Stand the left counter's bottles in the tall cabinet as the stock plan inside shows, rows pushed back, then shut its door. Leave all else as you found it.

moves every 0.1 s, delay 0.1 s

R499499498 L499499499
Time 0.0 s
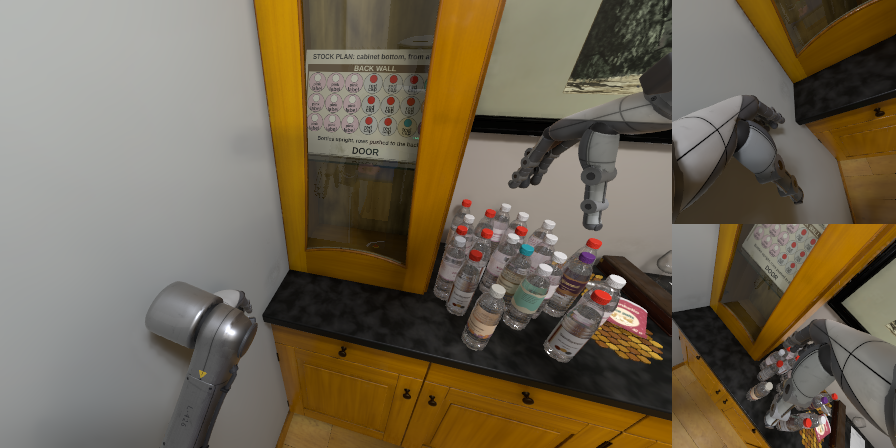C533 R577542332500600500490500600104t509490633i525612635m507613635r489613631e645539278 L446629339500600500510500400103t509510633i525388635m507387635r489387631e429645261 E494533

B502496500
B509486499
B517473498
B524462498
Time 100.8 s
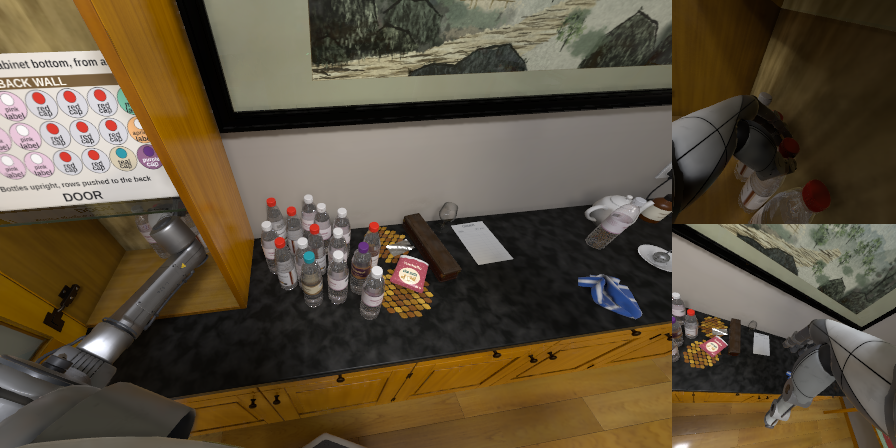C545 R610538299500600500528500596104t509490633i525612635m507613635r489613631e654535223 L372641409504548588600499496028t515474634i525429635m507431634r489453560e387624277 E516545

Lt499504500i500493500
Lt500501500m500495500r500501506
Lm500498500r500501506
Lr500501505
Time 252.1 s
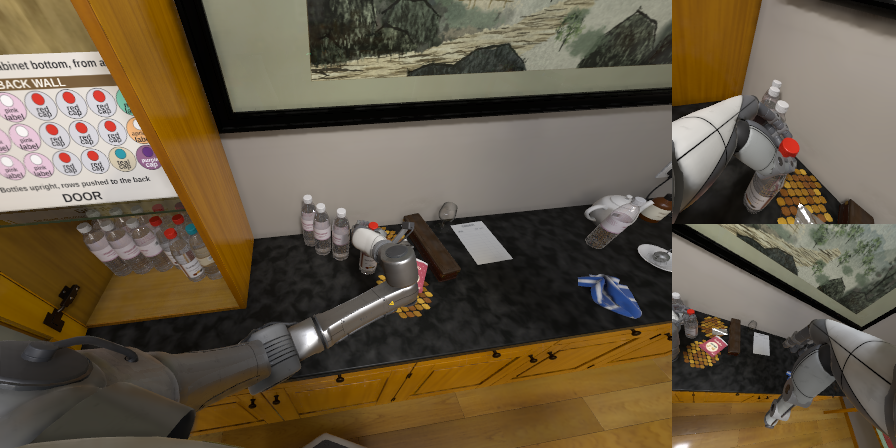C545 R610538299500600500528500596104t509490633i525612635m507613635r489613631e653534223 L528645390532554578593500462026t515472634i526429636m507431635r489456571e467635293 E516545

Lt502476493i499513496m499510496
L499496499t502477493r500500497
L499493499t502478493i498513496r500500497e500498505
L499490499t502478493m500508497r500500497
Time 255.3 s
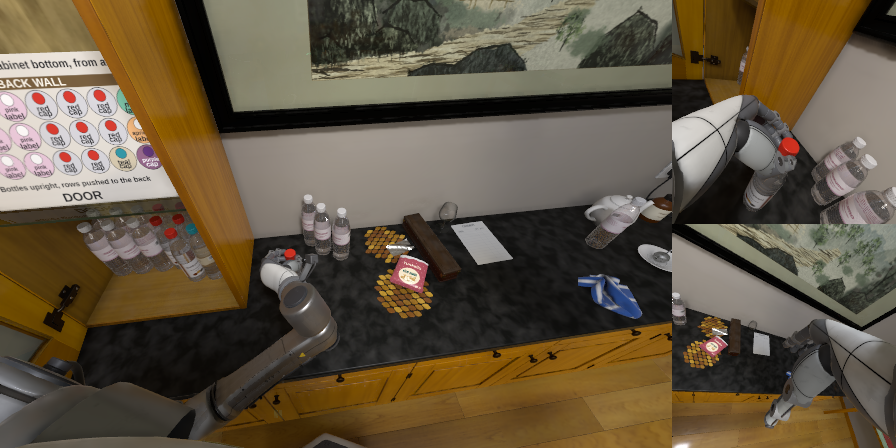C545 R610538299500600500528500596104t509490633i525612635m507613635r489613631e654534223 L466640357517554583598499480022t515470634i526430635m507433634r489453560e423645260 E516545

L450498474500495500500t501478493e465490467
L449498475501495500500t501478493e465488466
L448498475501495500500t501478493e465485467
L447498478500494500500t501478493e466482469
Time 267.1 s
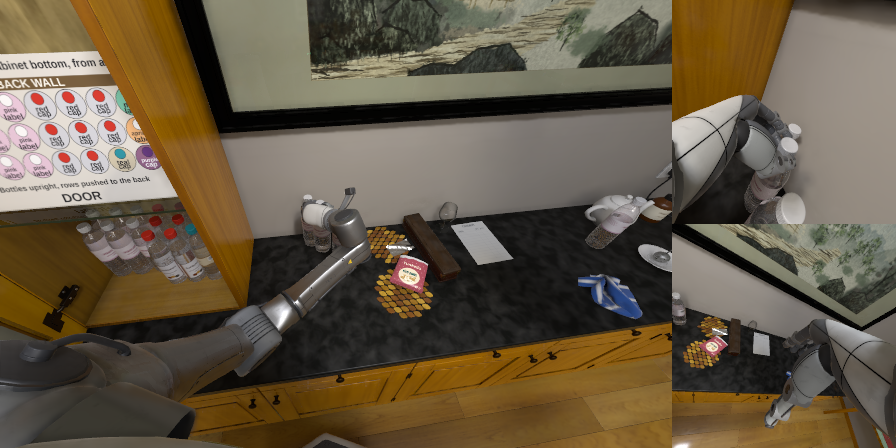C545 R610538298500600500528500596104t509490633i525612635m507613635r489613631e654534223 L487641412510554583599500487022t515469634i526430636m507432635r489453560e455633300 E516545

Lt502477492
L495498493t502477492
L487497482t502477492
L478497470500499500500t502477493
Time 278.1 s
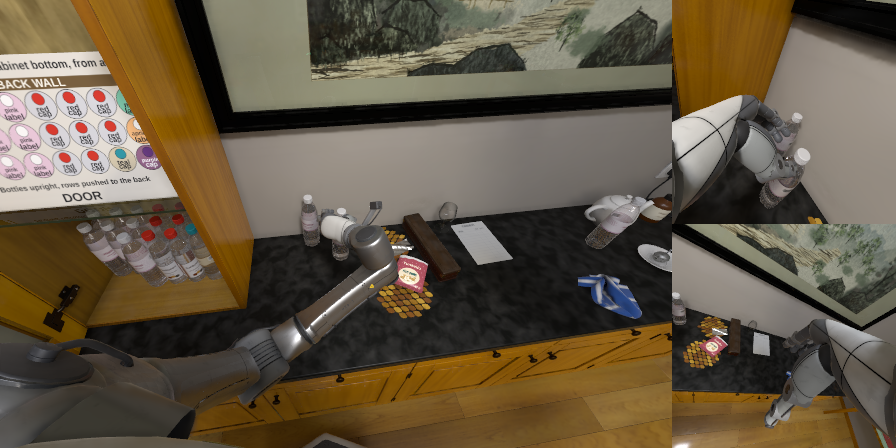C545 R610538299500600500528500596104t509490633i525612635m507613635r489613631e654534223 L503634392518554582598500479040t514478634i525421636m507421635r489456571e460638290 E516545

L499503505
L500511515
L500517523
L500520527
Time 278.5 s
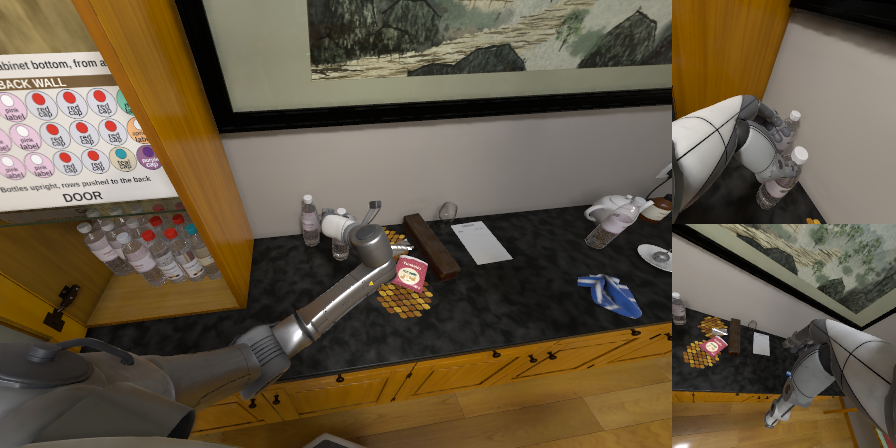C545 R610538299500600500528500596104t509490633i525612635m507613635r489613631e654534223 L503637397518554582598500479040t514478634i525421636m507421635r489456571e461637292 E516545

L500518524t500498500i500501500
L500513517t501493499i500504499m500503499r500500499
L500506509t500499500i500502500m500501500r500500501
L499502502t500495499i500503499m500503499r500501500e499497506
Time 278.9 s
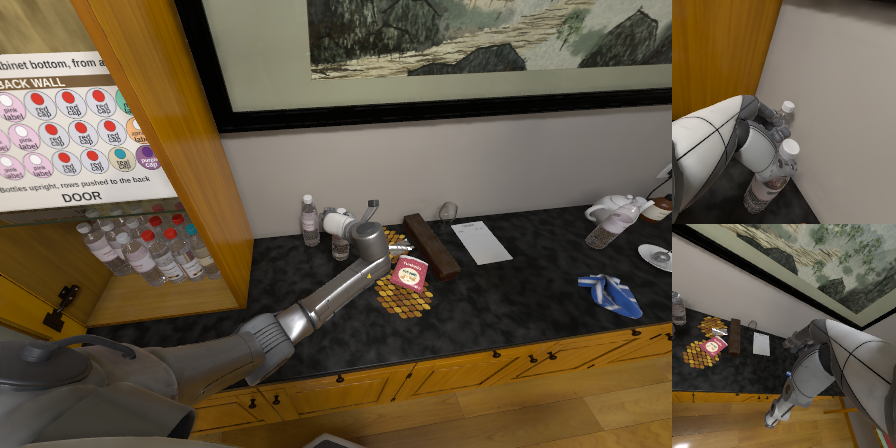C545 R610538299500600500528500596104t509490633i525612635m507613635r489613631e654534223 L504644406517554582598500479035t515474634i525423635m507423635r489456570e462634297 E516545

Lt501489498i500505499m500505499r500500498
Lt500501500i501500500m500500501r501500500
Li500501501m500501501r500500501
Li500498501m500503501
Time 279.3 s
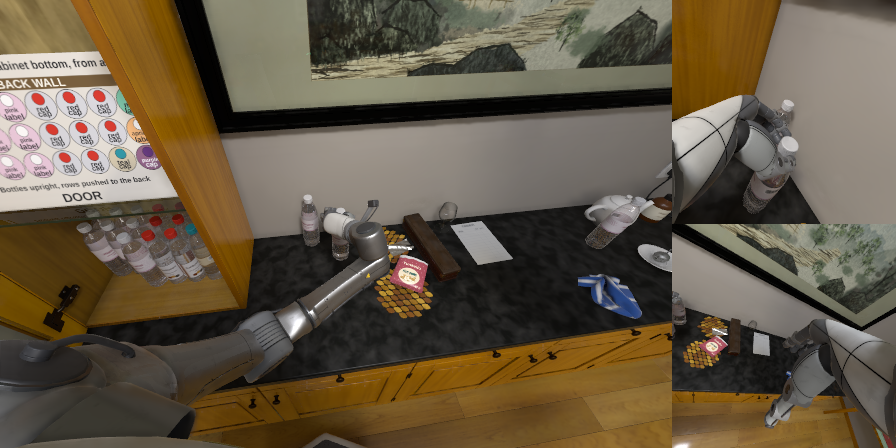C545 R610538299500600500528500596104t509490633i525612635m507613635r489613631e654534223 L504645406518554582598500479029t515471633i526425635m507425635r489456570e462634298 E516545

Lm500505500
Li500498500m500505500
Lm500505500
Lm500505500
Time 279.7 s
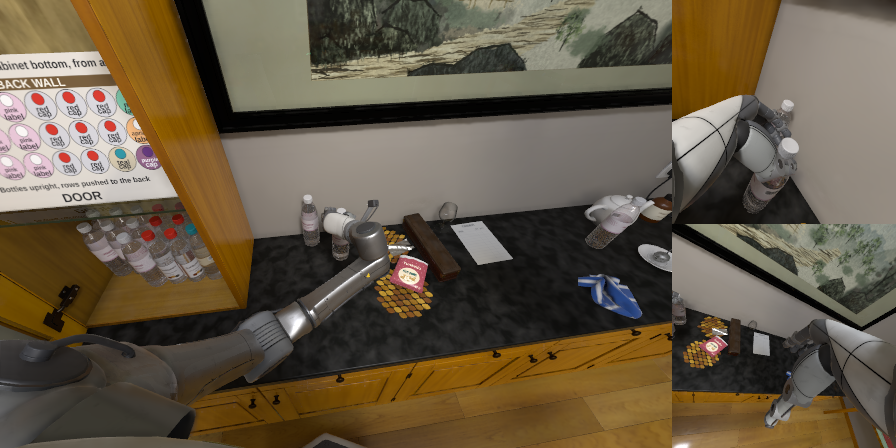C545 R610538299500600500528500596104t509490633i525612635m507613635r489613631e654534223 L504645406518554582598500479032t514475634i526424636m507430635r489457571e462634298 E516545

Lt500492499i500505499m500503499r500500499
Lt501483497i499510498m500506497r500500497
Lt502477494i499512497m500508495
Lt501481494m499510495r500500497
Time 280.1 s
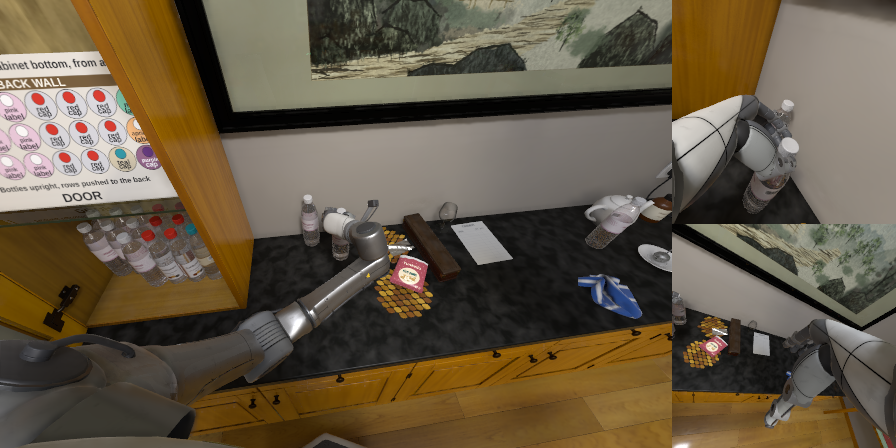C545 R610538299500600500528500596104t509490633i525612635m507613635r489613631e654534223 L504645406518554582598500479024t515470634i525428635m507432635r489457570e462634298 E516545

L499497499t501480494i499510498m499512495r500500497
L499495499t501481495r500500497
L499492499t501481495r500500497
L499488499t501480494m500511496r500499497
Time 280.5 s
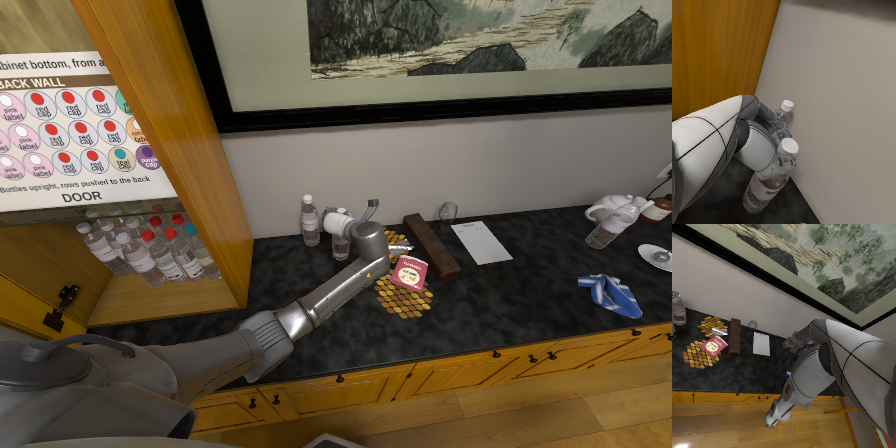C545 R610538299500600500528500596104t509490633i525612635m507613635r489613631e654534223 L504644406518555582598500479023t515470634i525430635m506433635r489457566e462634298 E516545

L499489498t501479494r500499497
L498492498t501479494r500499497
Lt501479494r500499497
Lt501479494
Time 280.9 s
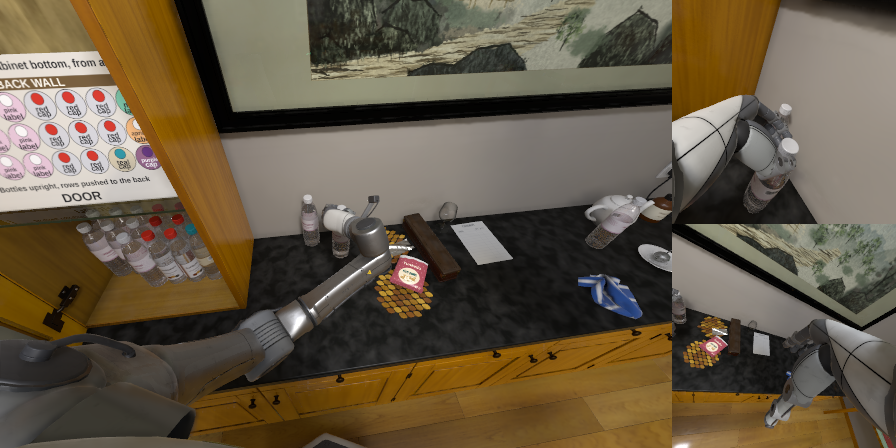C545 R610538299500600500528500596104t509490633i525612635m507613635r489613631e653534223 L504641406518555582598500479022t515470634i525430635m507433635r489456562e462633298 E516545

Lt501479494r500499499
Lt501480494r500498499
L499498498t501480494
Lt501480494
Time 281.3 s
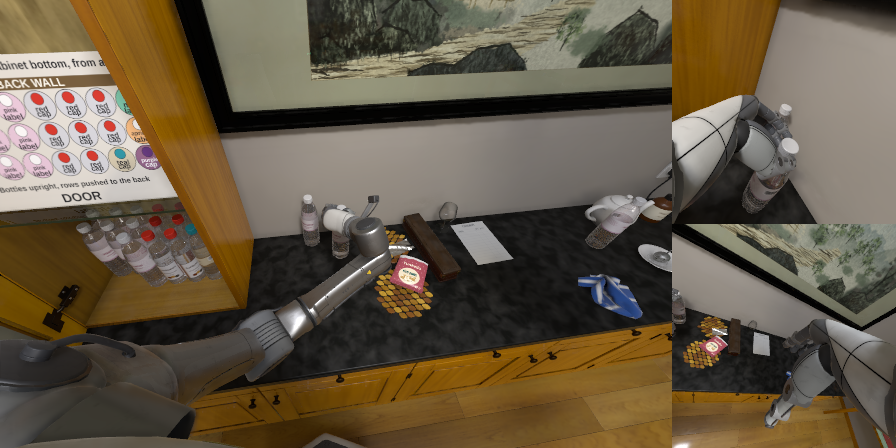C545 R610538299500600500528500596104t509490633i525612635m507613635r489613631e654534223 L504641406518555582598500479023t515470634i525430635m507433635r489454560e462633298 E516545

L492498491500499500500t501479494
L482497482500497500500t501479494
L471497473501495500500t501480494
L464497466501493500500t500480493e481514477
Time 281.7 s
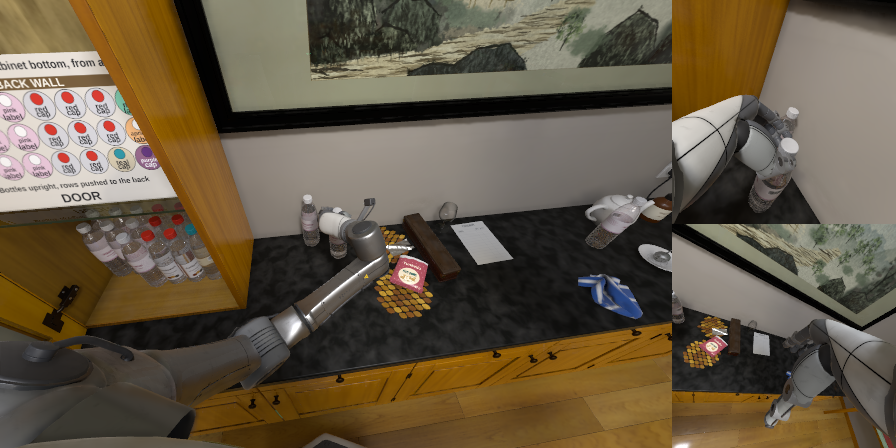C545 R610538298500600500528500596104t509490633i525612635m507613635r489613631e653534222 L499641401516555582598500482022t515470634i525430635m507433635r489453560e460635295 E516545

L461497462501492500500t500480493e479514475
L460497461501492500500t500480493e480513473
L460498461500491500500t500480494e481512471
L460498461500491500500t500480494e481510471
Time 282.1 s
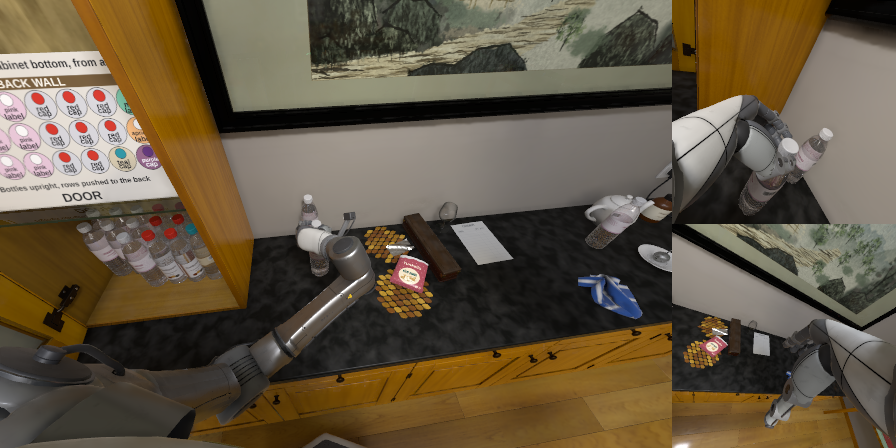C545 R610538299500600500528500596104t509490633i525612635m507613635r489613631e654534223 L483640385507554584600500492022t515470633i525430635m507433635r489453560e451642283 E516545

L460498462501492501500t500480494e481509470
L460498462501492501500t500480494e480507470
L459498461501491500500t500480494e480506470
L459498461501491500500t500480494e481504469
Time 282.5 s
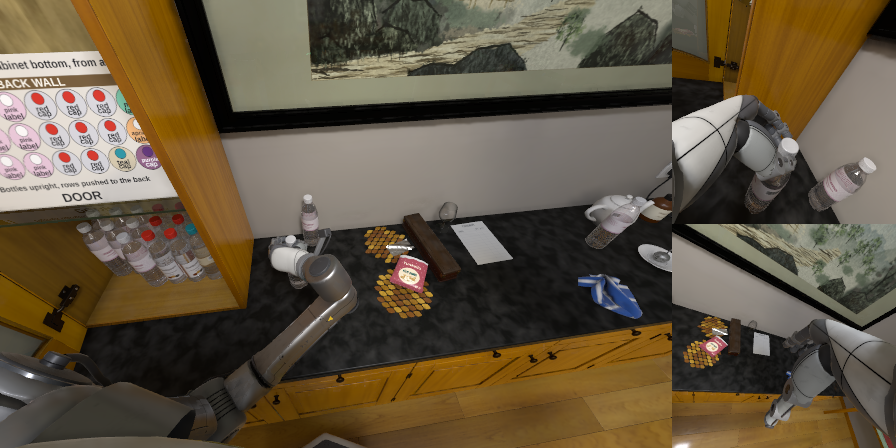C545 R610538299500600500528500596104t509490633i525612635m507613635r489613631e654534223 L466640369497553584600500504022t515470633i525430635m507433635r489453560e442646270 E516545

L459498462500491500500t500480494e481503468
L459498463500491500500t500480494e481501469
L458498463501491501500t500480494e480500468
L457498465501491501500t500480494m499510496e479498468
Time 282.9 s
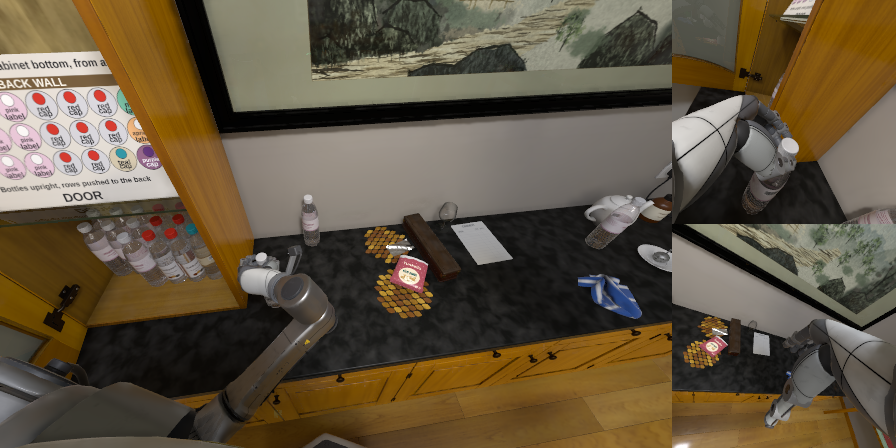C545 R610538299500600500528500596104t509490633i525612635m507613635r489613631e654534223 L448639353487553584599499516022t515470633i525430635m507433635r489453560e433647255 E516545

L454498470501491501500t500480494e479496472
L453499475500491500500t500480494e480495475
L450498482500490500500t500480494m500510496e492497475
L447498489501490501500t499480494e496497481
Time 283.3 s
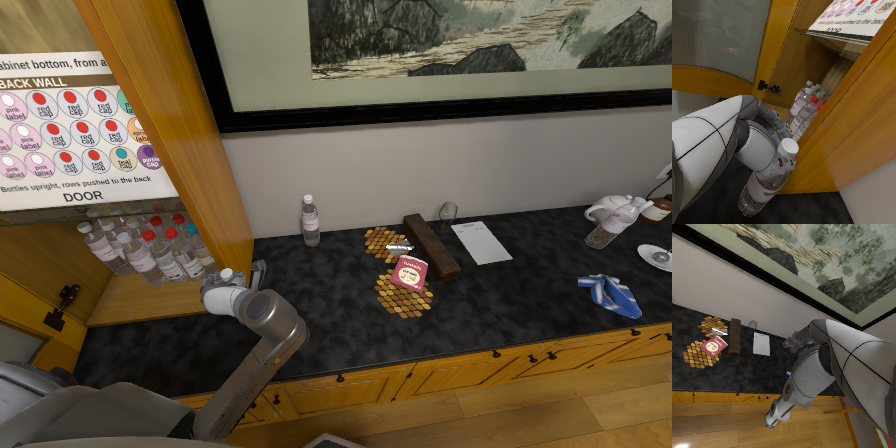C545 R610538299500600500528500596104t509490633i525612635m507613635r489613631e654535223 L429639342477553582596500528023t515470633i525430635m506433635r489453560e424646242 E516545

L446498496501490501500t499480494e489497492
L445497502501491501500t499480494e490498500
L445497506501491500500t499480494e499500504
L446498508500490500500t499480494e496500509
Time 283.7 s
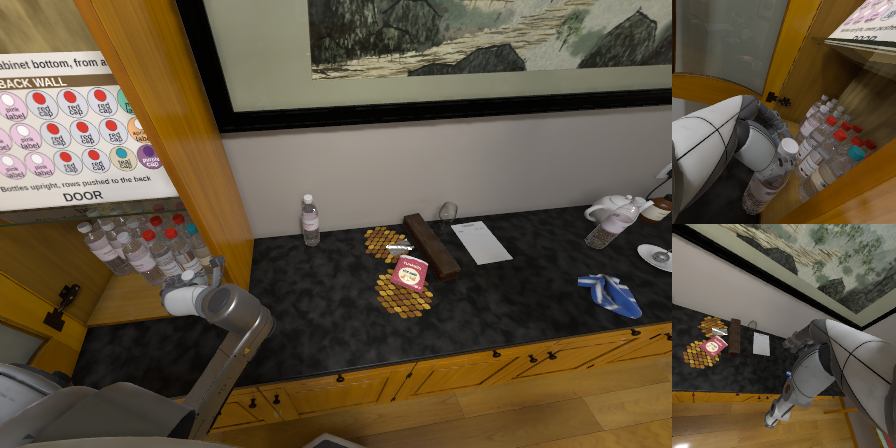C545 R610538299500600500528500596104t509490633i525612635m507613635r489613631e654534224 L405638341465552578591500540022t515470633i525430635m506433635r489453560e420644237 E516545

L446498509500490501500t499480494e495500514
L446497509501491501500t499480494e500501516
L446498509501491500500t499480494e495500518
L446498510501491500500t499480494e486497522
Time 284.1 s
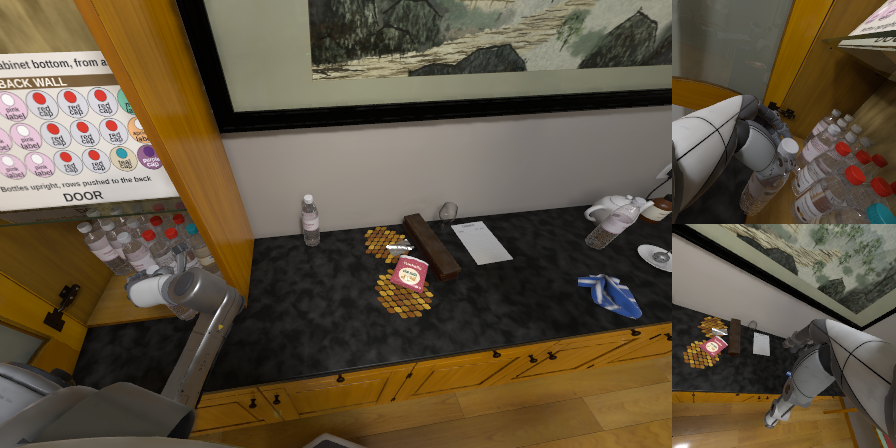C545 R610538299500600500528500596104t509490633i525612635m507613635r489613631e654535223 L382638345455552573585500552023t515470633i525430635m506433635r489453560e419644241 E516545

L446497510500491501500t499480494e481495524
L446497510500491501500t499480494i499509497e481494525
L446497510501491501500t499480494e480492526
L447496511501491501500t499480494e480491527
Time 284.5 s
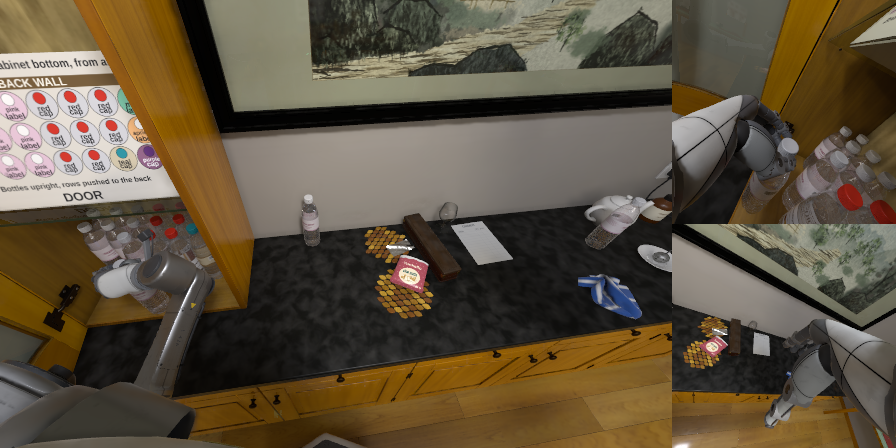C545 R610538299500600500528500596104t509490633i525612635m507613635r489613631e654535223 L358638349446551567578500563022t515470633i525430635m506433635r489453560e412642250 E516545

L447496512501491500500t499480494e480489529
L448496513501491500500t498480494e480488530
L452497516500493501500t498480494e481487530
L457499520500496501500t498480494e483486530
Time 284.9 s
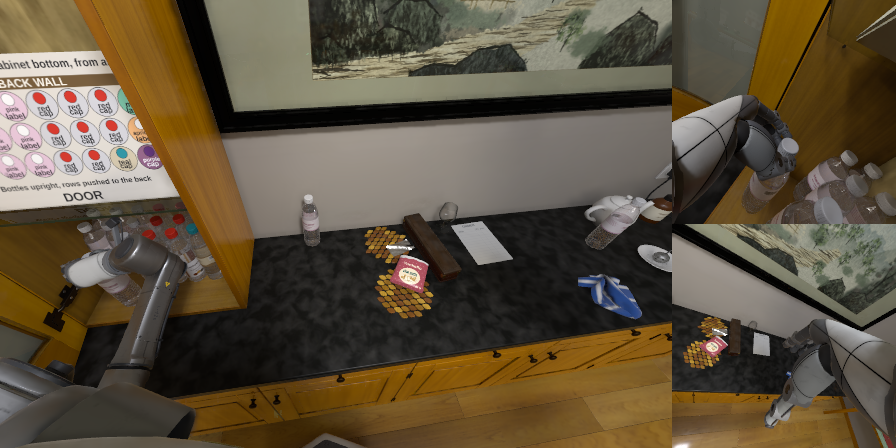C545 R610538299500600500528500596104t509490633i525612635m507613635r489613631e655534223 L336638355438550560569500572022t515470633i526430635m506433635r489453560e403638261 E516545

L465500521t498480494e486486528
L473500520501499500500t498480494e489487525
L480500517t498480494
L485500514t498480494m500509496
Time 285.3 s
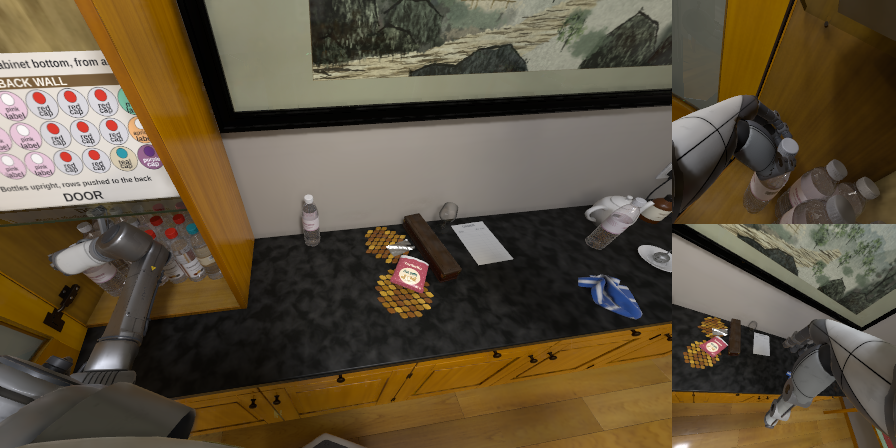C545 R610538299500600500528500596104t509490633i525612635m507613635r489613631e655535223 L321639364435550558567500574022t515470634i526430635m506433635r489453560e397632272 E516545

L488500511t498480494
L491499508t498480494
L493499506t498480494
L494498505t498480494
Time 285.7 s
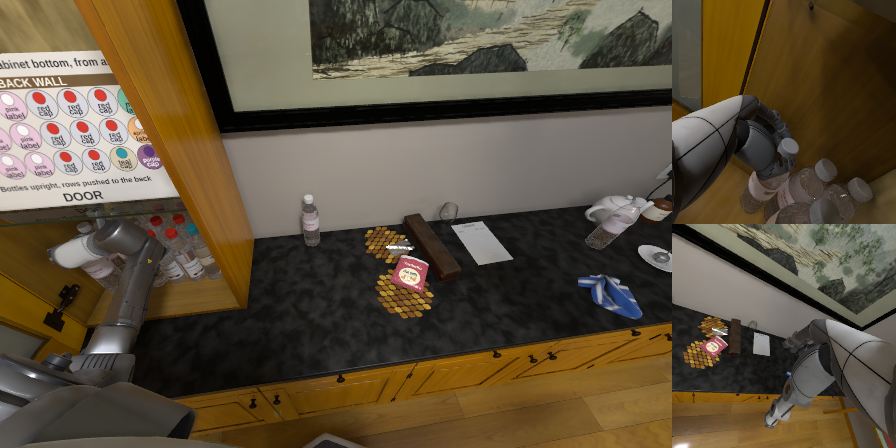C545 R610538299500600500528500596104t509490633i525612635m507613635r489613631e655534223 L316640369436550558567500574022t515470634i526430635m507433635r489453560e395629278 E516545

L496499503t498480494
L499501500t498483495i499507498m500508497
L501501498t499493498i500503499m500503499
Lt500501500i500499500m499500500
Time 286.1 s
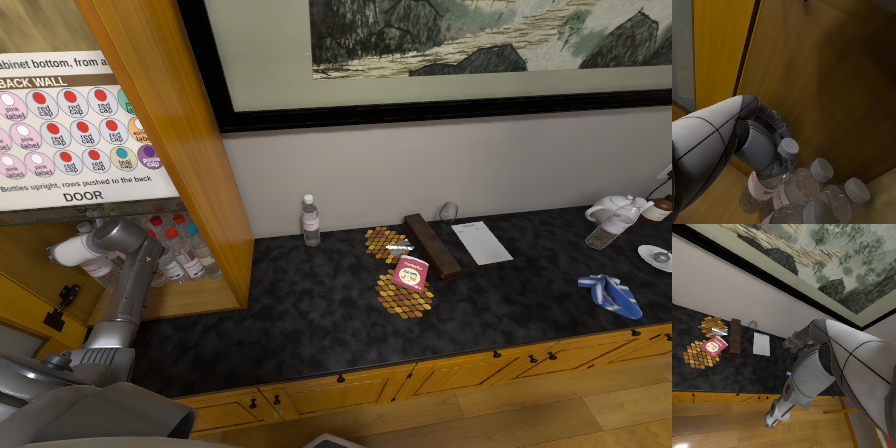C545 R610538299500600500528500596104t509490633i525612635m507613635r489613631e655534223 L314641371435550558567500574023t515471634i526430635m507433635r489453560e395628281 E516545

Lm500499500
Lt500501500
L500501499i500499500m500499500
Lt500502500i500498500m500498500
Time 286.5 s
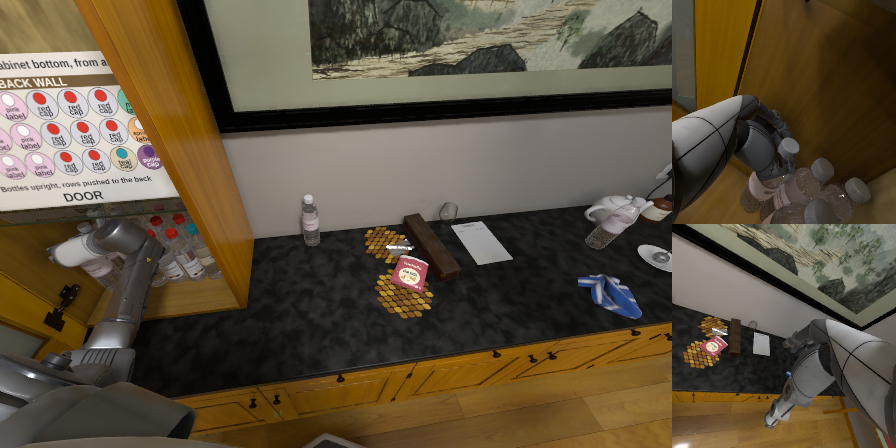C545 R610538299500600500528500596104t509490633i525612635m507613635r489613631e654535223 L314641371435550558567500574026t515473634i526428635m507431635r489453560e395628281 E516545

Lt499506500i500493500m500492500r500501502
Li500492500m500490500r500503506
Lt499503500i500495500m500493500r500503507
Li500499500r500502507
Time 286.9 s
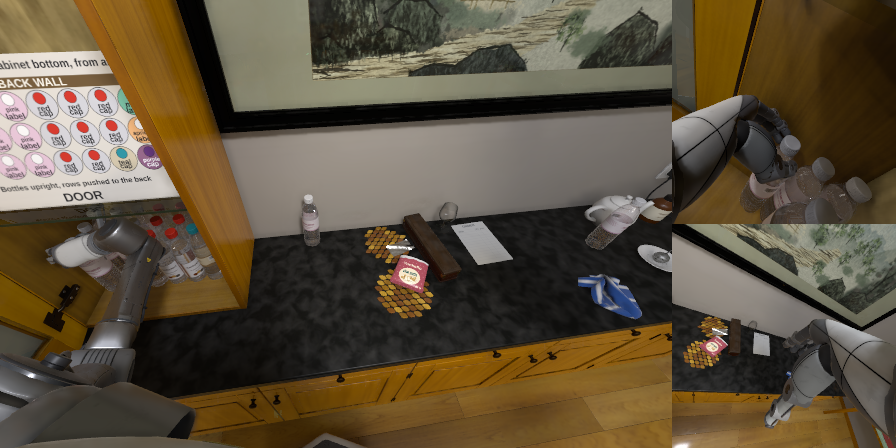C545 R610538299500600500528500596104t509490633i525612635m507613635r489613631e654535223 L314641371436550558567500574039t514478634i526421635m507423635r489455564e395628281 E516545

Lr500501505
Lr500500504
hold
hold
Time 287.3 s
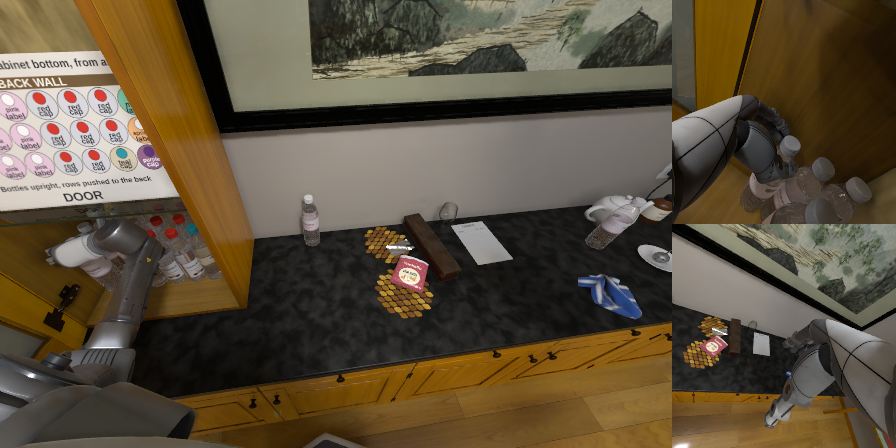C545 R610538299500600500528500596104t509490633i525612635m507613635r489613631e654535223 L314641371436550558567500574040t514477634i526421635m507422635r489457570e395628281 E516545

hold
hold
L501498499
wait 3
L509496493500501500500
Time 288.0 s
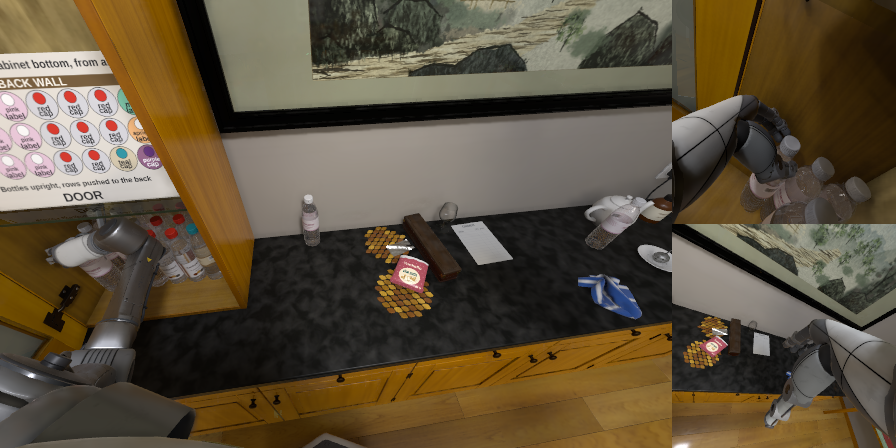C545 R610538299500600500528500596104t509490633i525612635m507613635r489613631e654535223 L315641371436550558567500574040t514477634i526421635m507422635r489456571e395628281 E516545

L520494486
L532493482500503500500e508513477
L542494481499505500500e511515472
L548495481499507500500e515516471
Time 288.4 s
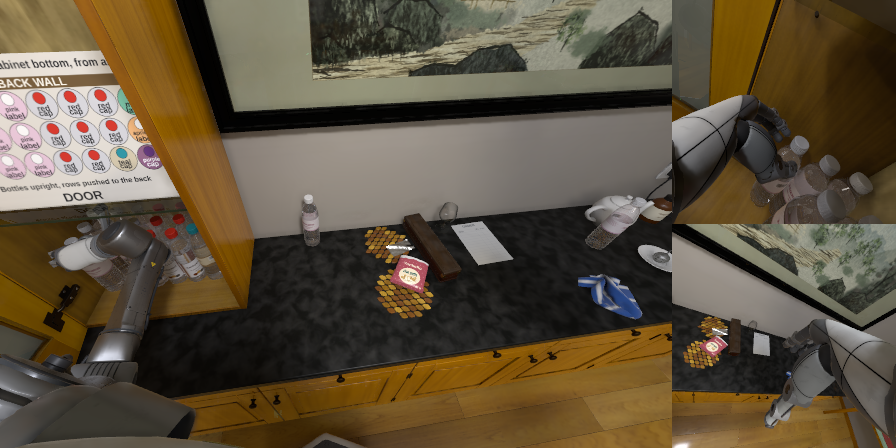C545 R610538299500600500528500596104t509490633i525612635m507613635r489613631e655534223 L323639366437550560569500573040t514477634i526421635m507422635r489456571e397632274 E516545

L551496482500507499500e518515472
L552497484500507499500e519513474
L552498485500508500500e520512476
L552499486500508500500e520511477
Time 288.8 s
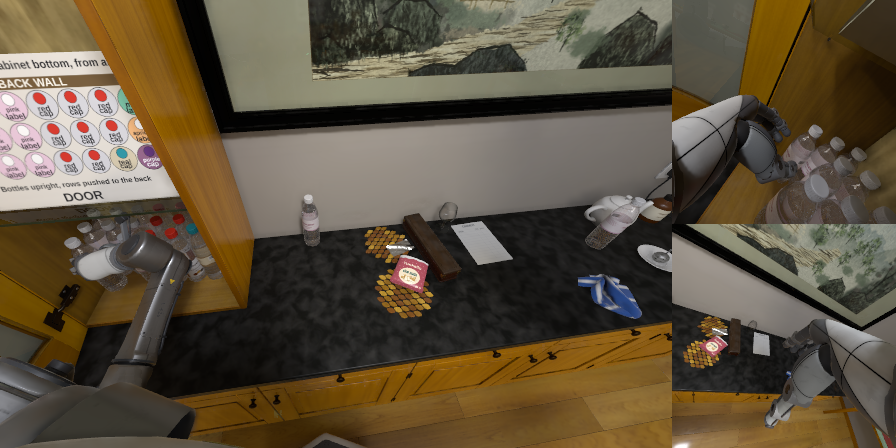C545 R610538299500600500528500596104t509490633i525612635m507613635r489613631e654535223 L344638359444551565576500565040t514477634i526421635m507422635r489456571e404638262 E516545

L552499486500508500500e520510479
L552498486500507500500e520508481
L553498486499507500500e520507482
L553498487499508500500e521506483
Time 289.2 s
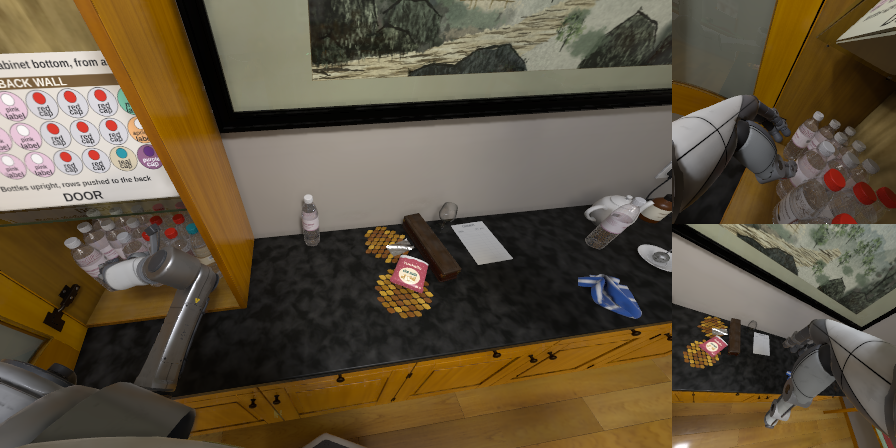C545 R610538299500600500528500596104t509490633i525612635m507613635r489613631e654534224 L367637353452551571583500556040t514477634i526421635m507422635r489456571e413643252 E516545

L552498487500508499500e521506483
L552498487500507499500e521505485
L553499488500507500500e521505486
L553499489500508500500e522504488
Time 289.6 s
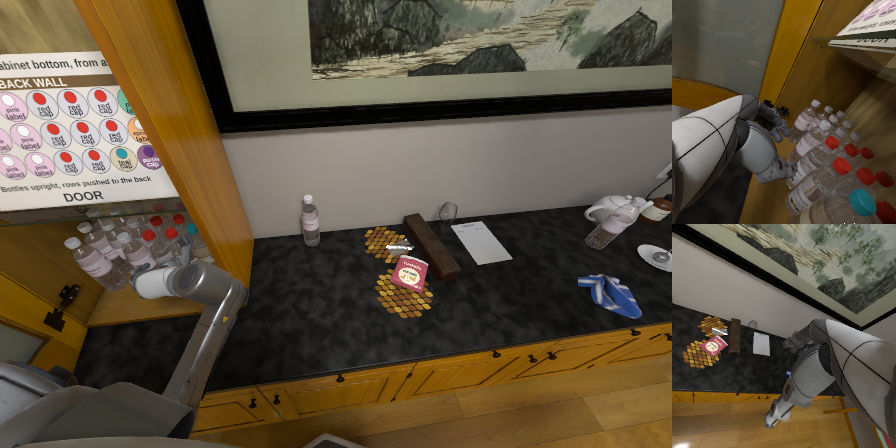C545 R610538299500600500528500596104t509490633i525612635m507613635r489613631e654535224 L390636348460552575588500547040t514477634i526421635m507422635r489456571e421645245 E516545

L553498491500508499500e523504491
L553498494500508499500e523503495
L553498498500507500500e523503500
L552499504499507500500e523503507
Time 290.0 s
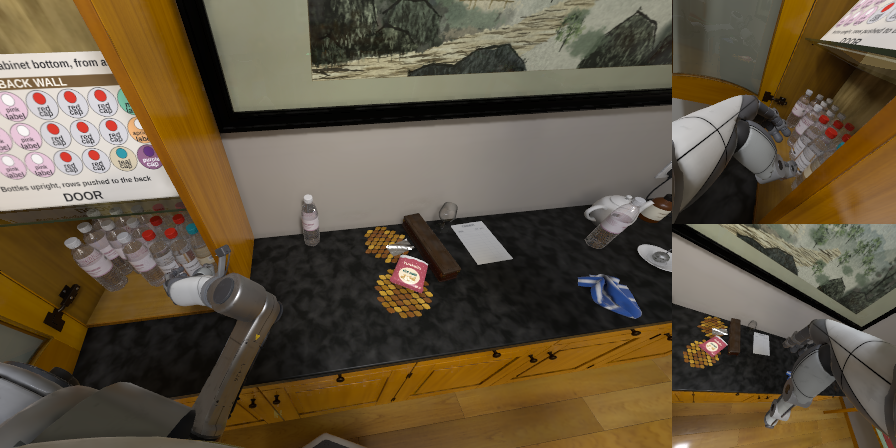C545 R610538299500600500528500596104t509490633i525612635m507613635r489613631e654534224 L414635345468552579593500537040t514477634i526421635m507422635r489456571e431647240 E516545

L550499511499508500500e523503513
L545498519500509499500e520502519
L539498526500508499500e517501525
L534498534500509500500e515500532
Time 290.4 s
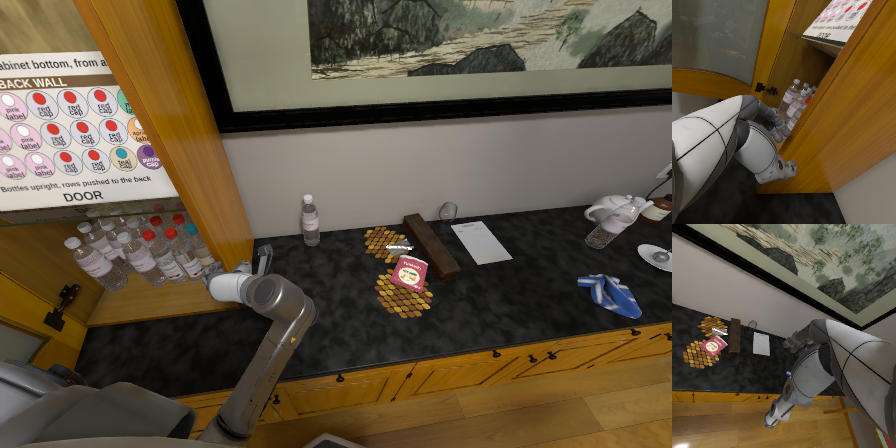C545 R610538299500600500528500596104t509490633i525612635m507613635r489613631e654535224 L436635349477553582596500527040t514477634i526421635m507422635r489456571e440648245 E516545

L532499540500509500500e513499536
L530498544500509499500e512497539
L528498545499510499500e511495539
L526498546499510499500e507494540
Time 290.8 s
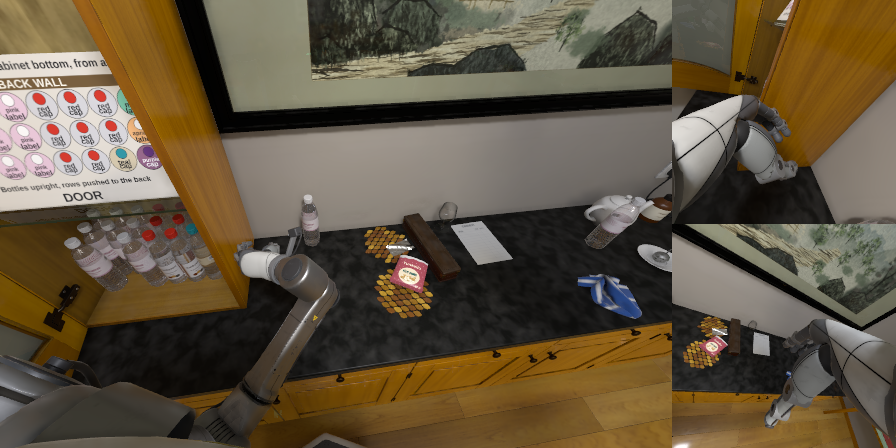C545 R610538299500600500528500596104t509490633i525612635m507613635r489613631e654535224 L451635366487553584599500516040t514477634i526421635m507422635r489456571e447647260 E516545

L525498546500509499500e496491546
L525498546500509500500e496489546
L524498547500510500500e496486545
L524498547500510499500e495484545
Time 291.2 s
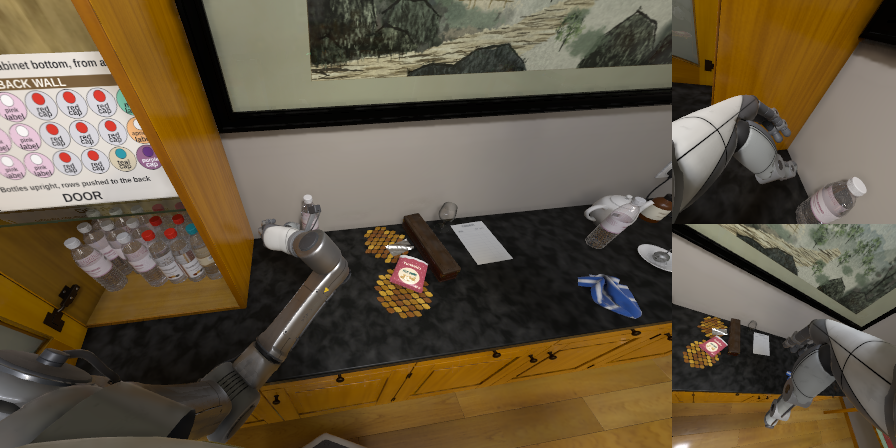C545 R610538299500600500528500596104t509490633i525612635m507613635r489613631e654534223 L463634386498554584600500503040t514477634i526421635m507422635r489456571e447644278 E516545

L523497544500509499500e501483540
L519498537499507500500e506485531
L514498528499506500500
L507499515500504499500
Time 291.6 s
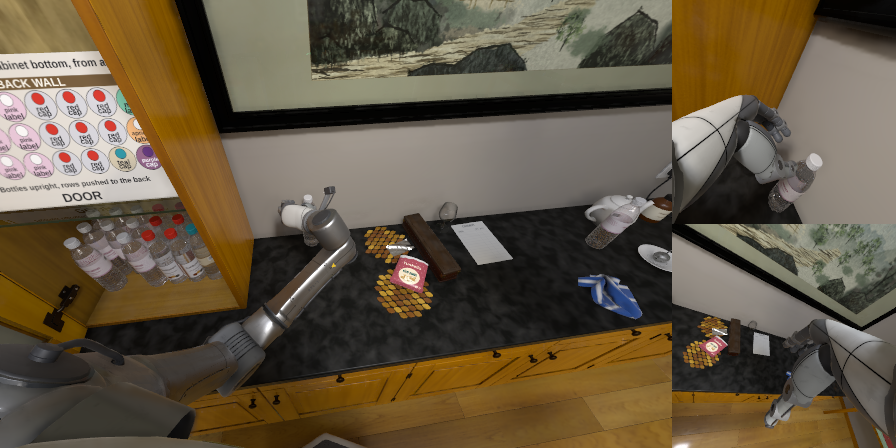C545 R610538299500600500528500596104t509490633i525612635m507613635r489613631e654534223 L474634405507554584600501491040t514477634i526421635m507422635r489456571e448637294 E516545

L501498504
hold
hold
hold
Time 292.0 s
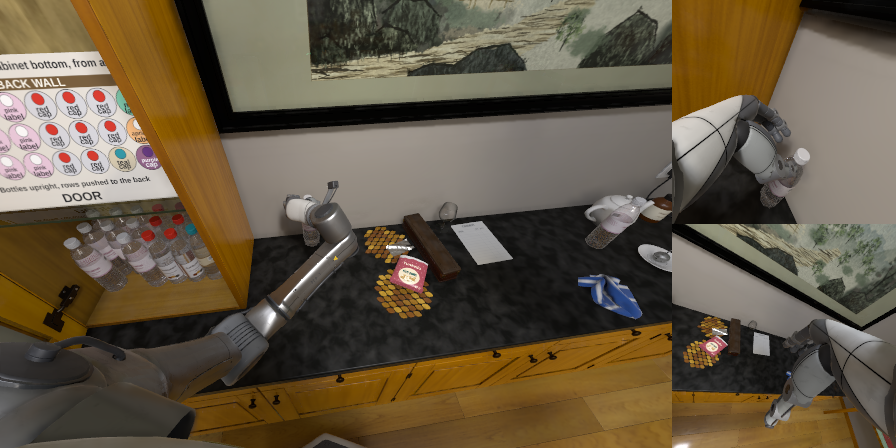C545 R610538299500600500528500596104t509490633i525612635m507613635r489613631e654534223 L476633409511554583599500488040t514477634i526421635m507422635r489456571e449636297 E516545

hold
L498500500
hold
L498500499
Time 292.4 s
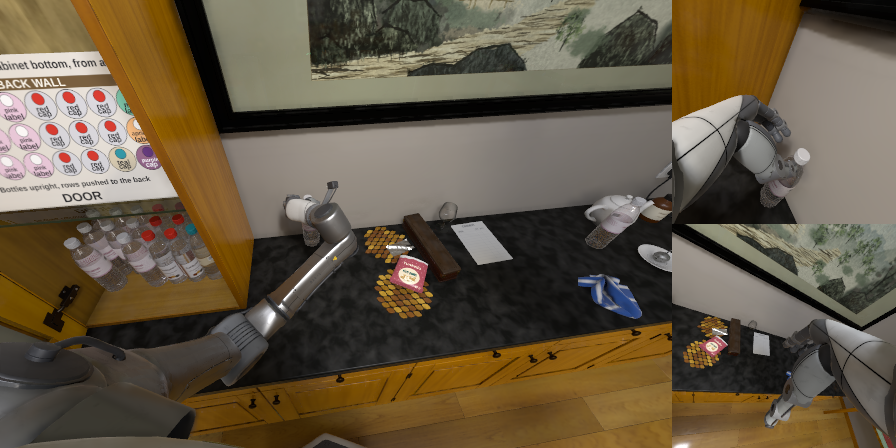C545 R610538299500600500528500596104t509490633i525612635m507613635r489613631e654534223 L476634409511554583599500487040t514477634i526421635m507422635r489456571e448636297 E516545

L498500499
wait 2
L499507510
L499515521
L498520526
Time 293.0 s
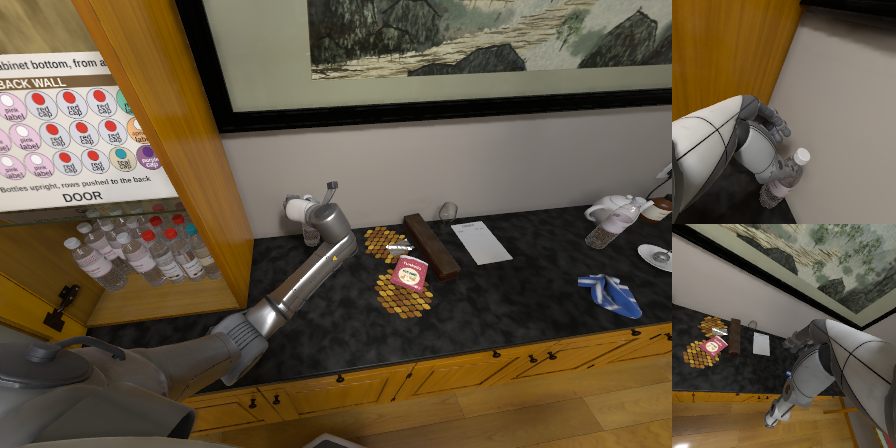C545 R610538299500600500528500596104t509490633i525612635m507613635r489613631e654534223 L476635411511554583599500487040t514477634i526421635m507422635r489456571e449635298 E516545

L498520526i500501500m500502500
L498515521t500499500i499500500m500501500
L498509513t500492499i499504500m500504499r500500499
L498503505t500498500i500502500m500501500r500500501
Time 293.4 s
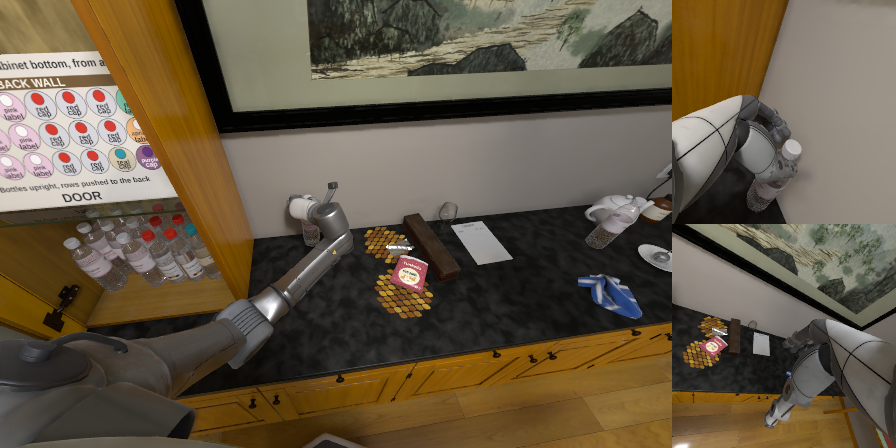C545 R610538299500600500528500596104t509490633i525612635m507613635r489613631e654534223 L475644422510554583599500488039t514477634i526422635m507423635r489456571e451631304 E516545

Lt500495500i500503500m500503500r501500500
L499499499t500502501i501500500m500499500r500500501
Li500501500m500501500
L499500500t500498500i500504500m500504500
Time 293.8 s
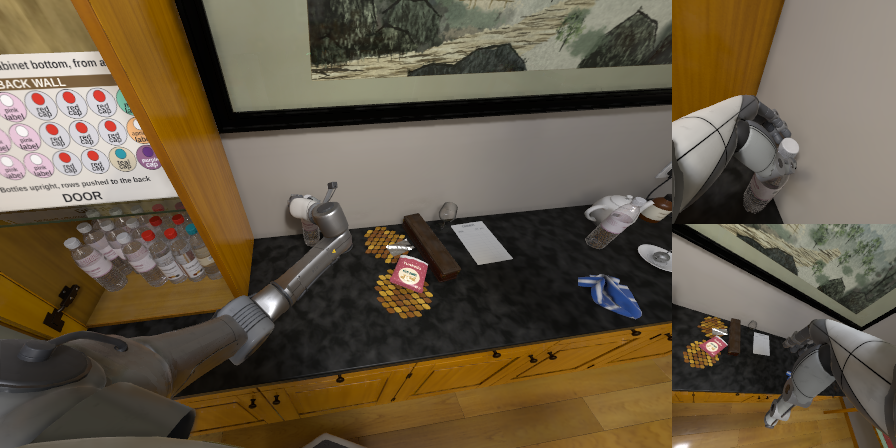C545 R610538299500600500528500596104t509490633i525612635m507613635r489613631e654534223 L475645423511554583599500487032t515473634i526424635m507425635r489456571e451631305 E516545

Lt501494500i500507500m500507500
Lt501495500i500509500m500505500
Lt500501500i500504500m500505500
Lt500497499i499502499m500501499
